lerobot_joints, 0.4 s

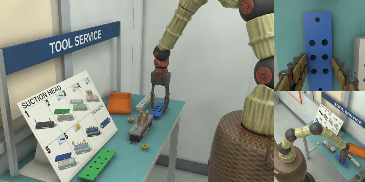R joints 31 27 35 82 0 36 -128, 540 -308 36, -1 1 -100, 99 12 -1, 53. Torso joints 251. Base. Camera 45 985 605, 41 -85 -34, -90 -44 3
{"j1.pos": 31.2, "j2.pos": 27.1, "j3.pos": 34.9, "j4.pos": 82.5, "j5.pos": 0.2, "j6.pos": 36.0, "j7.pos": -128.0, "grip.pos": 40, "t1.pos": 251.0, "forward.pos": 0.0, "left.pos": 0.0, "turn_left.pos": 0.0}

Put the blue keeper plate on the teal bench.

{"j1.pos": 31.2, "j2.pos": 28.4, "j3.pos": 35.5, "j4.pos": 81.9, "j5.pos": -0.1, "j6.pos": 34.4, "j7.pos": -127.8, "grip.pos": 35, "t1.pos": 251.1, "forward.pos": 0.0, "left.pos": -0.1, "turn_left.pos": 0.0}
